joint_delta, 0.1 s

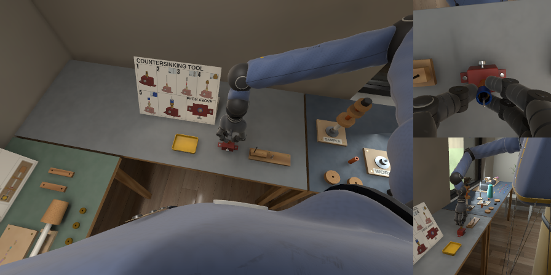R joints 75 38 -109 120 -71 -25 104, 529 -149 95, 0 0 -100, 40 91 0, 9, tips 0 -17 176, 15 14 177, -15 14 178. Torso joints 920. Camera 121 -11 915, 46 -3 -89, -7 -100 0

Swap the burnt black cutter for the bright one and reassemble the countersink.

R514498484499514507255491t500510496i500495498m500494498
